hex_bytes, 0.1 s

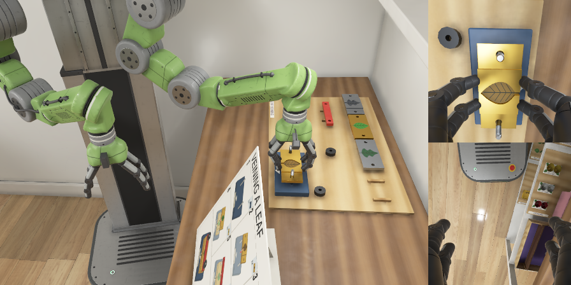R -293 664 710, 0 100 0, 99 0 12, 126, tips 18 -74 147, 18 74 147, -18 74 147, -18 -74 147. L 167 698 804, 0 100 0, -99 0 12, 50, tips 18 32 146, 18 -33 146, -18 -33 146, -18 32 146. Base. Camera 755, -4 61 79, 100 7 0

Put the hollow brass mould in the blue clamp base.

8008008008008008000008008008008008008008008008008008008008027FE825800800800B99800800800800800800800800800800800800800800800
